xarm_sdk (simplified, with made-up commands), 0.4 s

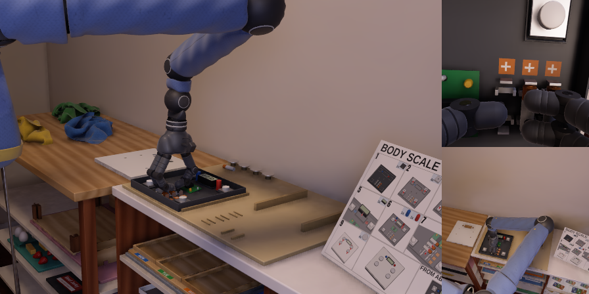R 631 -44 31, -6 0 -100, -100 -1 6, 13, tips 0 -19 158, 15 17 158, -15 17 158. Base. Camera -240 -1405 588, 59 77 -26, 80 -61 2
arm.set_servo_cartesian([630.8, -44.0, 30.5, 176.3, 0.3, -89.3])
arm.set_gripper_position(75)
arm.move_thumb(0.0, -19.1, 158.1)
arm.move_index(15.2, 16.6, 158.2)
arm.move_middle(-15.2, 17.0, 158.3)
base.move(0.0, 0.0, 0.0)

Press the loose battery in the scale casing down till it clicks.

arm.set_servo_cartesian([671.8, -30.1, 69.2, 176.7, -0.4, -100.4])
arm.set_gripper_position(260)
arm.move_thumb(0.0, -37.1, 160.1)
arm.move_index(15.2, 35.6, 161.5)
arm.move_middle(-15.2, 35.5, 161.6)
